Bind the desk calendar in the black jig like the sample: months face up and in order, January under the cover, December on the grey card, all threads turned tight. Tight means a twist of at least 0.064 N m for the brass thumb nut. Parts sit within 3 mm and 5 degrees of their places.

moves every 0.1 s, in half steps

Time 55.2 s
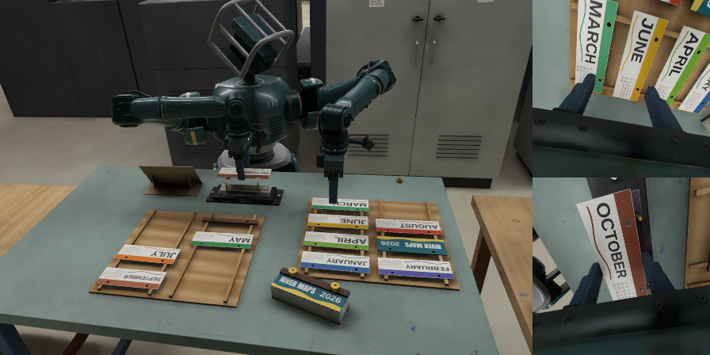C531 R473657518500600500481500402055e398599516 L536655478500600500482500402070e576597542

R497502488e498496502
R497502488
R498502490
R498502490
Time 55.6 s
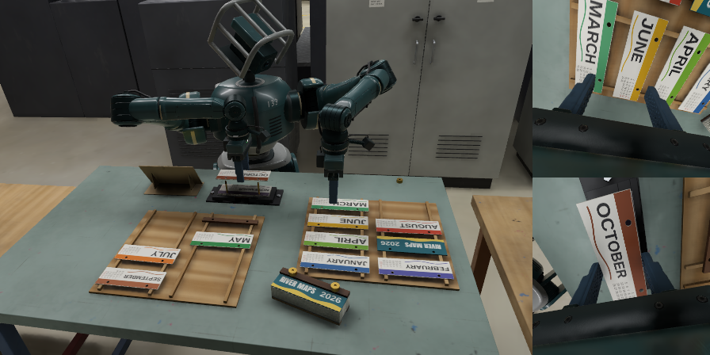C531 R473658515500600500481500402055e398599516 L536655478500600500482500402070e576596542

R498504490
R499508494
R500510498
R500510500
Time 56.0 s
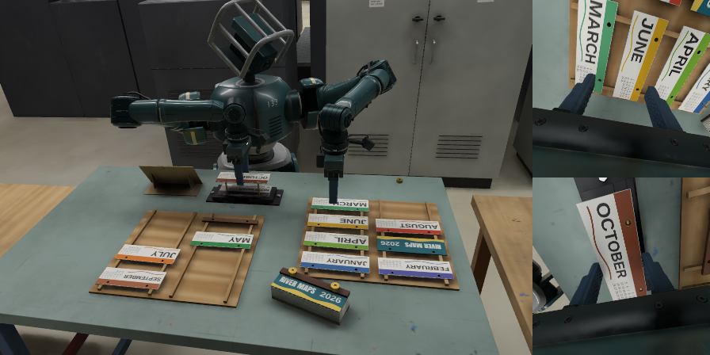C531 R472659514500600500481500402055e397600515 L536655478500600500482500402070e576597542

R500510500
R500510500
R500510500
R500512500
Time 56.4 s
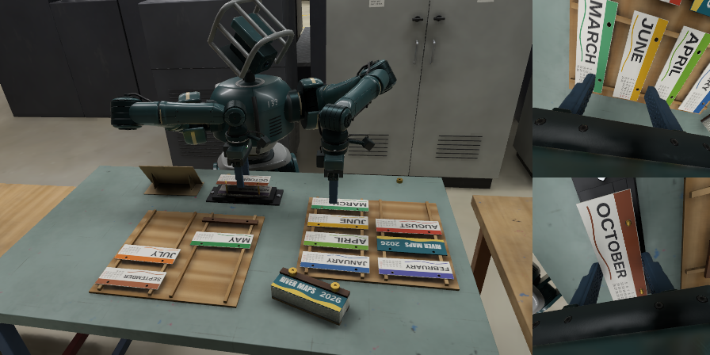C531 R472662514500600500481500402055e397601515 L536655478500600500482500402070e576597542

R500512500
R500512500
R500512500
R500510500
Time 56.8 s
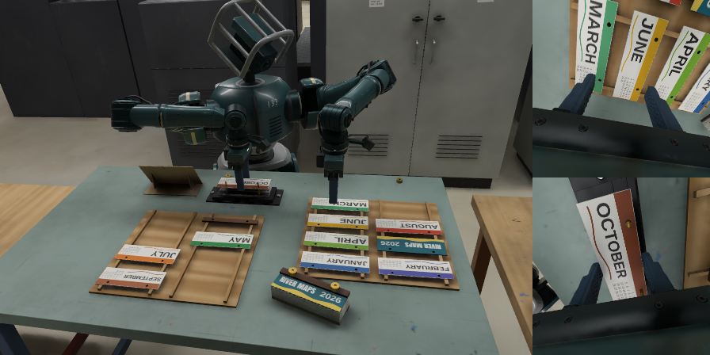C531 R472664514500600500481500402055e398602514 L536655478500600500482500402070e576597542

R500510500
R500512500
R500512500
R500510500
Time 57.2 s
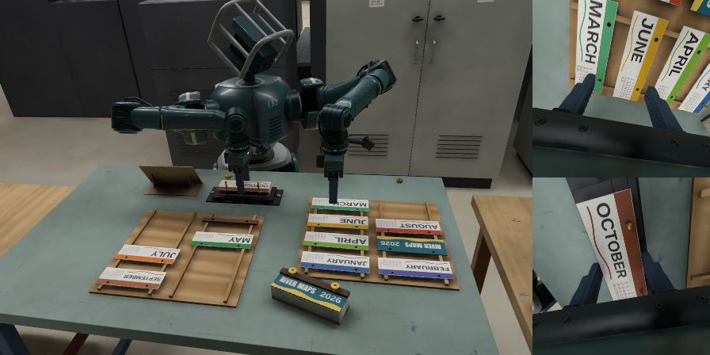C531 R472667514500600500481500402055e398603514 L536655478500600500482500402070e576597542

R500510500
R500512500
R500512500
R502510500
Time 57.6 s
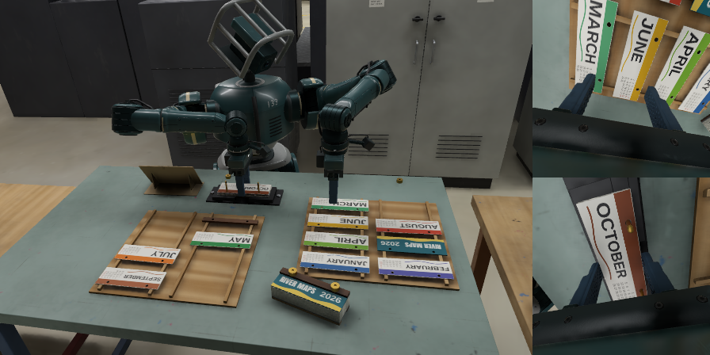C531 R472669514500600500481500402055e398604513 L536655478500600500482500402070e576596542

R500510500
R500516500
R500500500
hold
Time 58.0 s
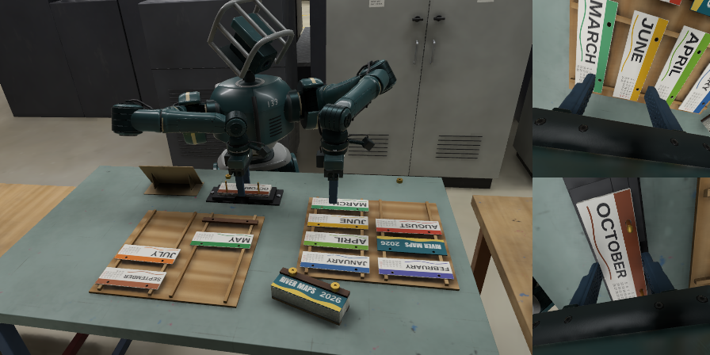C531 R472669514500600500481500402055e398605513 L536655478500600500482500402070e576597542

hold
hold
hold
hold
R500500500500500500515
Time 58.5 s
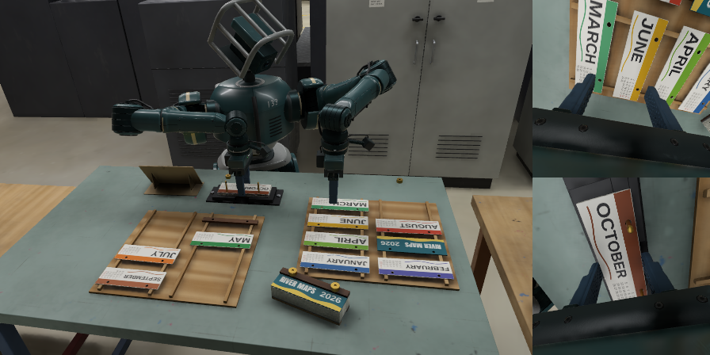C531 R472669514500600500481500402055e398604513 L536655478500600500482500402070e576597542

hold
hold
hold
R500496500
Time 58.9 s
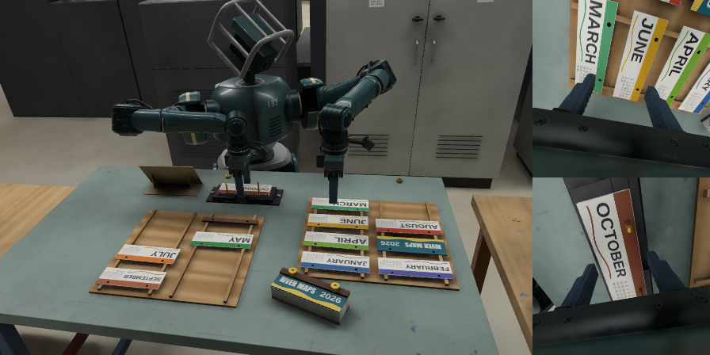C531 R472669514500600500481500402070e398604513 L536655478500600500482500402070e576597542

R500484500
R500466500
R500442498
R493424497
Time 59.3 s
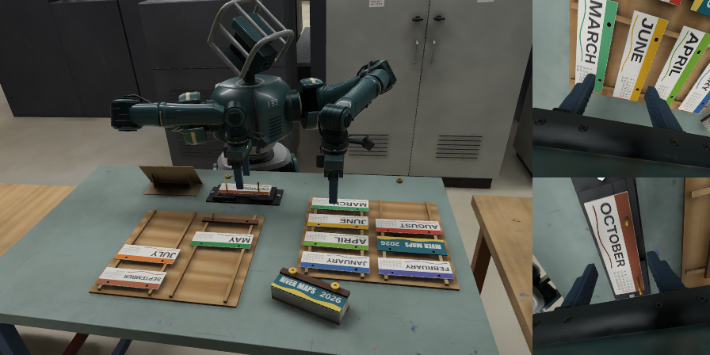C531 R472659514500600500481500402070e397602514 L536655478500600500482500402070e576596542

R477416491
R463414484
R454412478e466476530
R450412479e468476532
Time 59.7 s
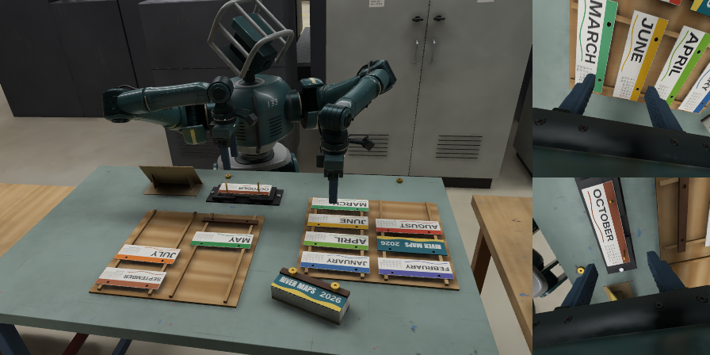C531 R464640510500600500481500402070e391597520 L536655478500600500482500402070e576596542

R450410479e474480529
R450408479e479482525
R448412477e485472532
R443416474e484460545
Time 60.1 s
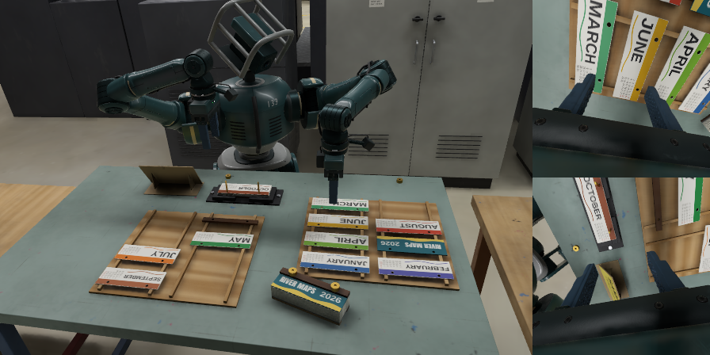C531 R453621505500600500481500402070e386592527 L536655478500600500482500402070e576596542

R432432471500504502500e480460554
R420450465500506502500e475468553
R411472459498510500500e467490543
R406488458498512500500e463510525
